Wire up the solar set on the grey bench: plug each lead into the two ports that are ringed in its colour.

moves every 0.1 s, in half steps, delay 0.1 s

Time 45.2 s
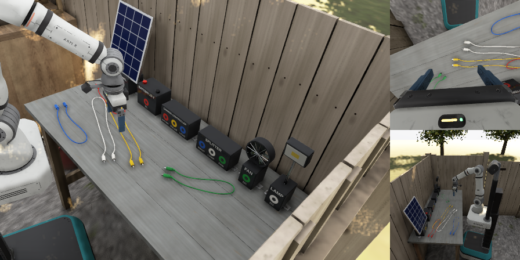C540 R450684469500600500451500587110e371577450

hold
R500504500
R500512500e500514500
R500526500e498528499
R500538500e498540499
R500548500e502544501
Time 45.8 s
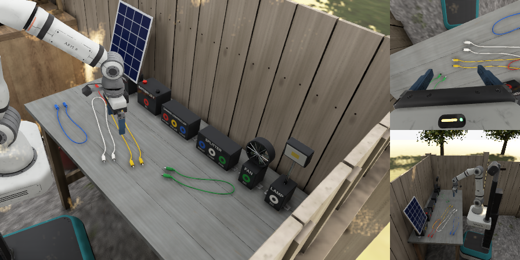C540 R450688469500600500451500587110e371580450

R500554500e504546500
R500552500e504546502
R500546500e500544500
R500544500e500544500
R500542500e500544500
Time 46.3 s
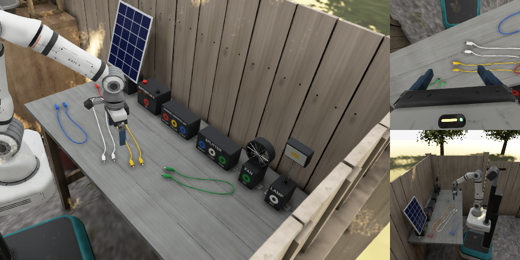C540 R450702469500600500451500587110e372594451

R500542500e500544500
R500542500e498544499
R500544500e500544500
R500544500e500544500
R500542500e500544500
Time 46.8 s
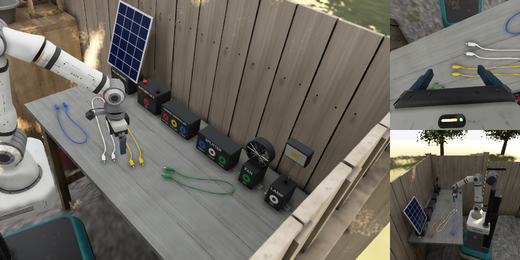C540 R450712469500600500451500587110e372603451

R500542500e498544499
R500540500e498544499
R500534500e494542499
R500522500e494532499
hold
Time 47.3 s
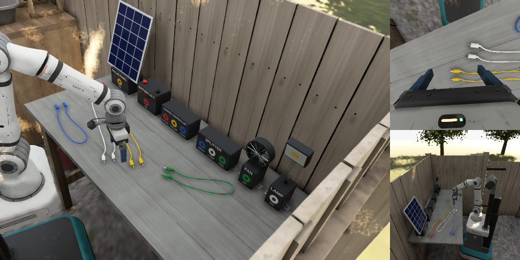C540 R450723469500600500451500587110e371616450

hold
hold
hold
hold
R494500512500500500460
R484502530500498500460
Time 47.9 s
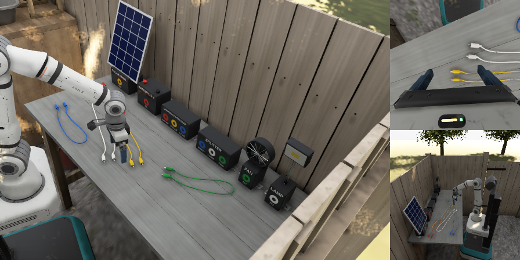C540 R449723469500600500451500587110e371616451

R472502560501494498460
R460502585501490498460
R450500609505480496460
R447502624505468494460
R444502631508458493460
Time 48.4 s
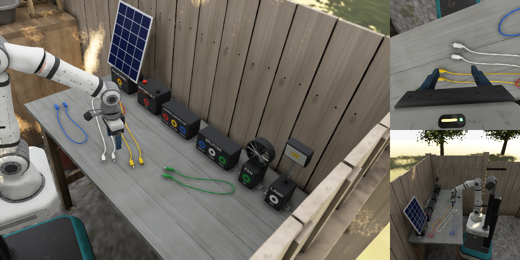C540 R440723490503600502442500581070e367616452

R443502633511452492465
R441502632513448493500
R441502632513448493500
R442502634513448493500
R441500636514446494500
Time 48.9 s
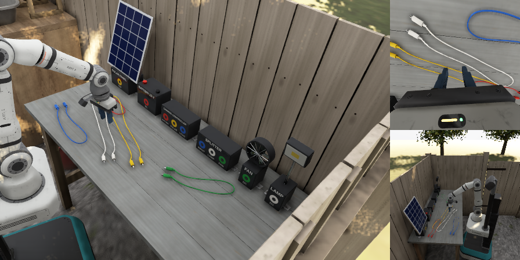C540 R426724524507599512413500549030e368617459

R441500636515446497500
R441500636514448498500
R442500634516448499500
R439500635516446499500
R439500635515446501500
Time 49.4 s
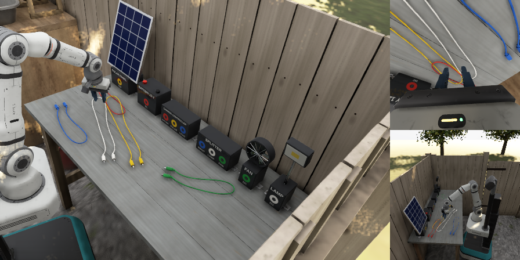C540 R412724556502597524400500509030e371619471

R439500635514446503500
R441500636515448506500
R444500635515448506500
R446500634513454505500
R454502629511460505500
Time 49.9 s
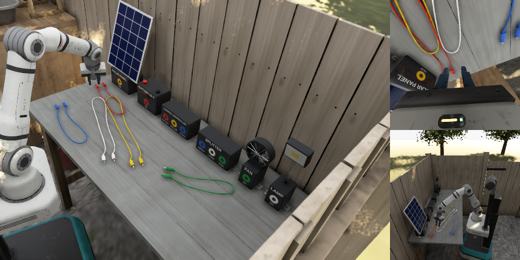C540 R396724594485593533409500459030e376631497

R480518604509472505500
R509538574507482504500
R518548539504490502500
R511546517
R504536505
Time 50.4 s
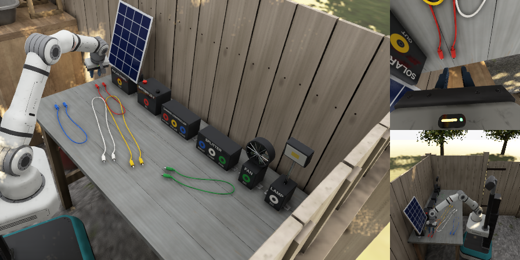C540 R393731614476591534418500443030e379642512

R502524501502500501500
R502512501
R500506500
hold
hold
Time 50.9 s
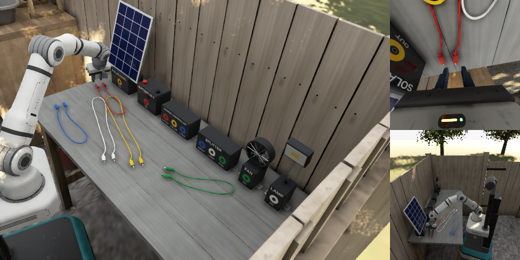C540 R394737615475591534418500442030e380644514

hold
R500508496
R502520492
R502532492
R501538494
R500534496
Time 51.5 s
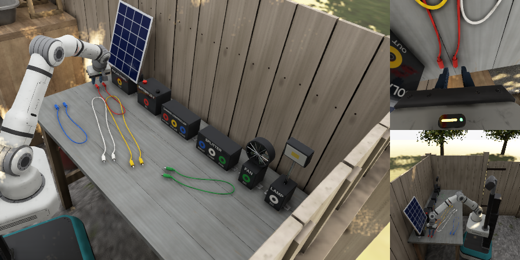C540 R394742613475591534418500442030e381645515

R501522498
R501512498
hold
R500502500
hold
